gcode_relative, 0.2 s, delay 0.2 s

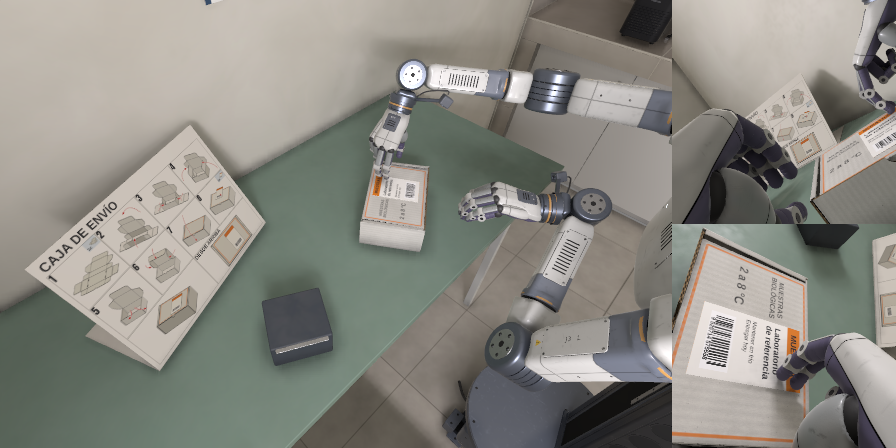R 669 -103 103, 0 -11 -99, 1 99 -11, 68, tips 15 5 124, 23 88 126, 6 88 125, -9 40 66, -22 39 59. L 433 -12 136, 66 26 -71, -65 -27 -71, 20, tips 15 -29 124, 21 -64 125, 4 -65 125, -12 -65 121, -28 -67 109. Base. Camera 353 645 764, 36 -56 -75, -84 -54 0

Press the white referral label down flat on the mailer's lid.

T1 G91 G1 X0.0 Y0.1 Z-2.3 A0.0 B0.0 C0.0 S68.6
